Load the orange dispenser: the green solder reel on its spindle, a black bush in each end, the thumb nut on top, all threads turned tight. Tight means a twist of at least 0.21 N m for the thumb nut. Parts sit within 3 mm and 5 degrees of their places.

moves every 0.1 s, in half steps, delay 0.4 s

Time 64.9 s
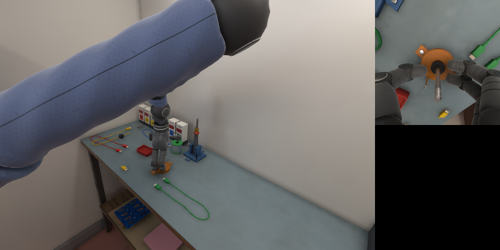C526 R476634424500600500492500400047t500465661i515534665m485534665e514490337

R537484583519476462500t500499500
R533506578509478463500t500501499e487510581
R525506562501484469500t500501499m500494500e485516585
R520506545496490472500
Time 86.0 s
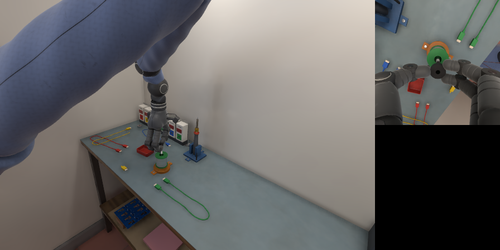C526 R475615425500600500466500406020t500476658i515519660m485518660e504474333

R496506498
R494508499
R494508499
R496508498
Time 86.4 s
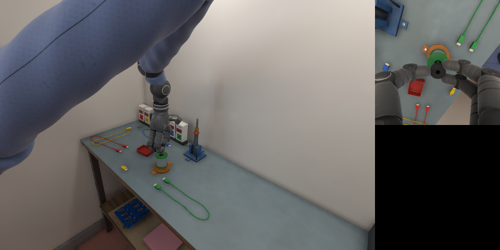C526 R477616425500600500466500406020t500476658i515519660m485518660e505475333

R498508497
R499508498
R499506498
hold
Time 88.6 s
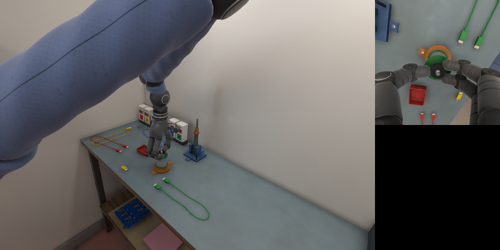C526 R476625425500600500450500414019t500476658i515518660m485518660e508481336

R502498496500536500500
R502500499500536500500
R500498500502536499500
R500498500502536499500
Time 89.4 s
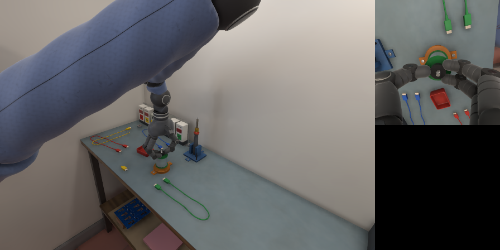C526 R476625425500600500412500452019t500476658i515518660m485518660e511485335

hold
Ri500497499
Rt500502499i500498499m500498499
Rt500499500i500501500m500501500
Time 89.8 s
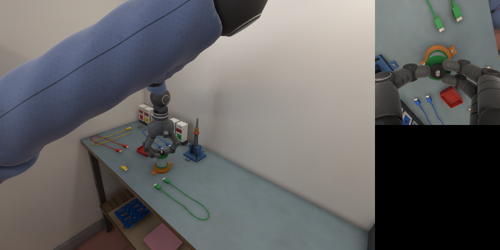C526 R476625425500600500404500473019t500476658i515518660m485518660e512486334

Rt500498500i500502500m500502500
Rt500497500i500503500m500503500
R499500498t500496500i500504500m500504500
Rt500494501i500507500m500508500
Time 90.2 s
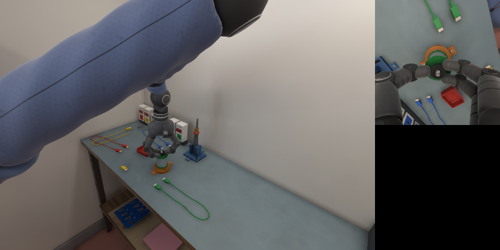C526 R476625425500600500404500473021t500476658i515519660m485518660e512486335

Ri500508501m500509501
Rt500496501i500508501m500508501
Rt500497501i500506501m500506501
hold
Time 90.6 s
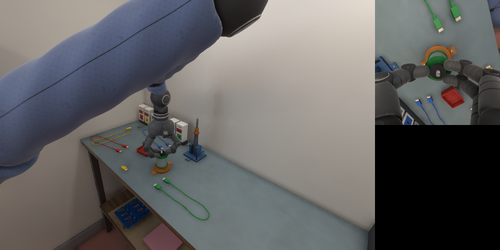C526 R477625425500600500404500473028t500472658i515522659m485522659e512486335

Rm500503501
Ri500502501
Rt500503500i500501500m500501500
Rt500506499i500498500m500498500
Rt500507498i500497499m500497499
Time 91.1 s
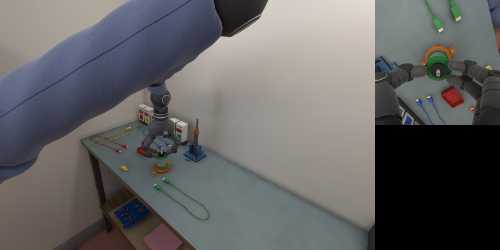C526 R477625425500600500404500473038t500469658i515529659m485529659e512486335

R499486498t500504499m500498500
R497464500502502499500t500499500i500500501m500500501
R488448517511506494500t500494501i500503501m500502501e491478485
R473446541524512489500t500494501m500503501e494486489
R460466566536520487500e505508506
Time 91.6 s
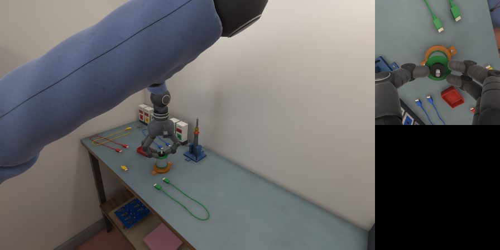C526 R477624425500600499404500473030t500475657i515527659m485527659e512486334

R450492589547526486500
R444508601550528489500
R442510605546528494500
R446506597538526501500e504554583
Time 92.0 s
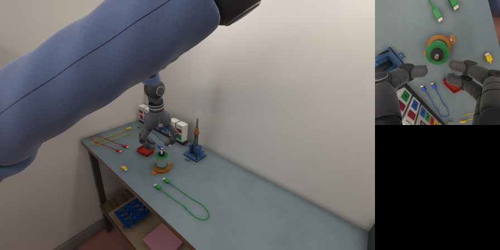C526 R472615434507599515402510482038t500469658i515529660m485530660e510483333

R452504588529522505500
R455500583523520507500
R459500577516518511500
R462500572511516514500e501554557
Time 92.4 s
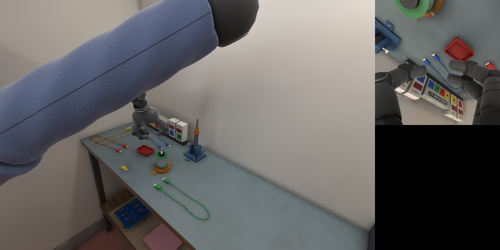C526 R461617456518589542402516507039t500469658i515530660m485530660e512493349

R465500570508516514500e497546555
R467500566505514514500e481526558
R468502560500514513500e463488554
R470500556497512512500e446460552
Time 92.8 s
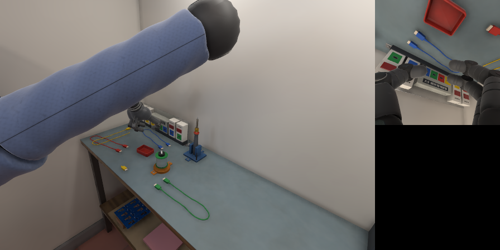C526 R452617474518585549403508522039t500469658i515530660m485530660e510501364

R470500556497512512500e446464552
R471504560493514513500
R472508565487516515500
R470510566484516515500
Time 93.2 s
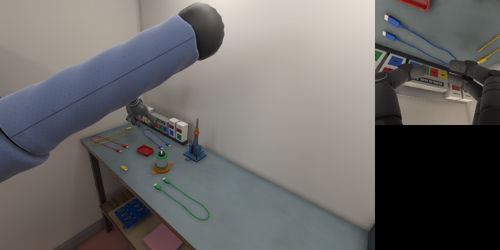C526 R446619487515587547406499533039t500469658i515530660m485530660e501497377

R467510566480516513500
R468512563476516511500
R468512563474516512500
R469518562474516512500
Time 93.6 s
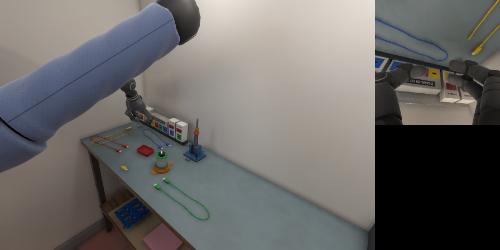C526 R440621501512592537411493545039t500469658i515530660m485530660e488493391

R471526560473516511500
R475530550478514507500
R483530531487508503500
R493522511496504501500
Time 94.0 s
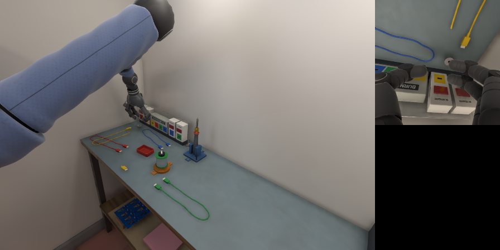C526 R433625515507598517418496556039t500469658i515530660m485530660e470494408

hold
R500496497501500502500
hold
hold
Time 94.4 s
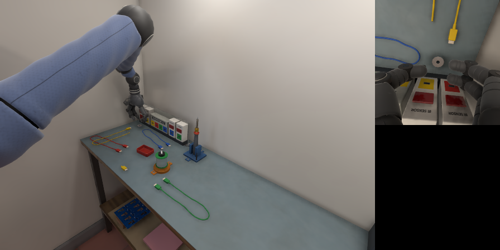C526 R429632523504600504422501562039t500469658i515530660m485530660e457500420

R499512498
R499526498
R500538497
R500540497
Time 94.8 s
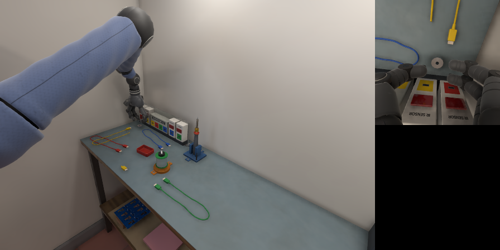C526 R429632523504600505422500562039t500469658i515530660m485530660e457500420

R499534496
R498522497
R499508498
R500500497
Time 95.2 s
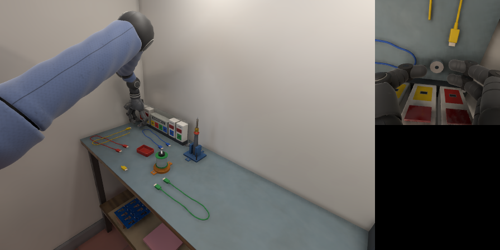C526 R429640523504600505422500562039t500469658i515530660m485530660e457504422

Ri500501501
hold
Rt500506500i500497501m500496500
Ri500496501m500495500
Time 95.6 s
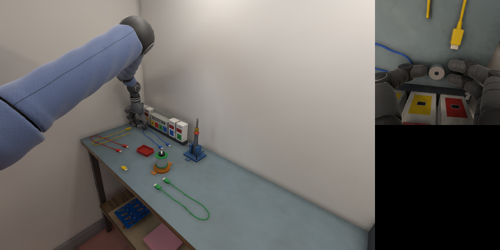C526 R429643523504600505422500562039t500469658i515529659m485530660e457506423

Rm500495500
Ri500496501m500495500
Rt500502500i500496501m500495500
Ri500496501m500495500
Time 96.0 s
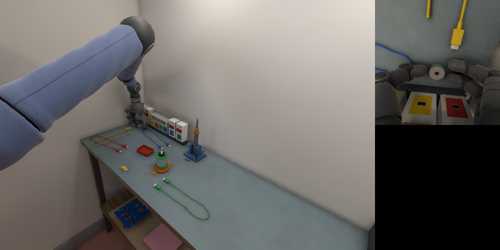C526 R429643523503600505422499562033t500473658i515528659m485527660e457506423

Rt500497500i500496501m500495500
Ri500496501m500499500
Ri500496501m500501500
Ri500496501
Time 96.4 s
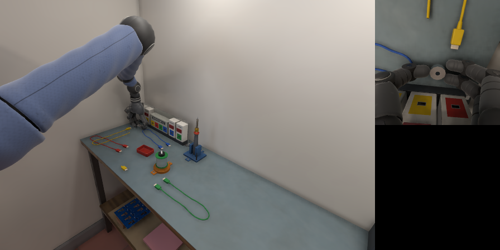C526 R429644523503600505422499562026t500475658i515524659m485522660e457506423

Ri500496501m500501500
Ri500496501
Ri500496501
Ri500496501
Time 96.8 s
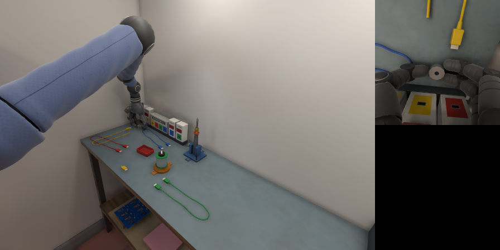C526 R429644523503600505422500562026t500472658i515519659m485522660e457506423

Ri500496501
Ri500496501
Ri500495500
Rt500505499i500499499m500498499
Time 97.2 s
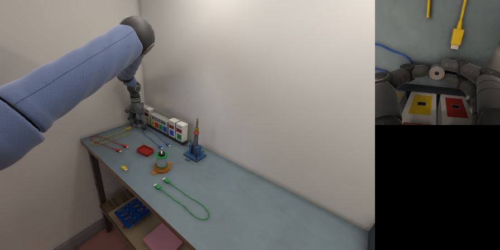C526 R429644523503600505422500562024t500472658i515515660m485522660e457506423

Rt500508498i500499499m500496498
Rt500510497i500498498m500494497
Ri500496498
Ri500494498m500495498
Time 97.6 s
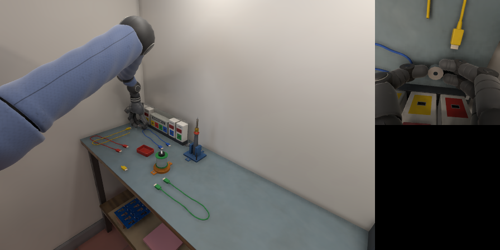C526 R429644523503600505422500562023t500472658i515512660m485522660e457506423

hold
Rt500506498
hold
R499494498
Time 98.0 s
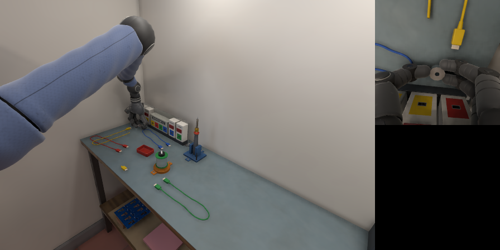C526 R429644522504600505422500562018t500476658i515513659m485520659e457506423

R499476496502498499500
R503454490503492498500t500505498i500495498m500495499
R509438473511474494500t500504498i500496498m500496499
R517436454517454489500
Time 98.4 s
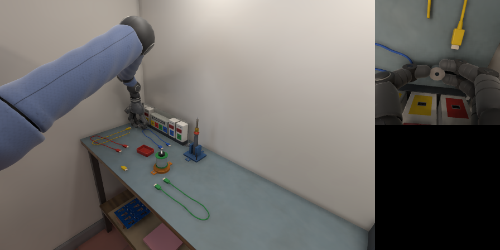C526 R429644523504600505422500562018t500476658i515512659m485520659e457506423

R523446442520442487500t500505498e574466430
R525458438519438482500t500506498i500495498m500495498e578476427
R525468438520438477500t500507497
R525466438520436474500
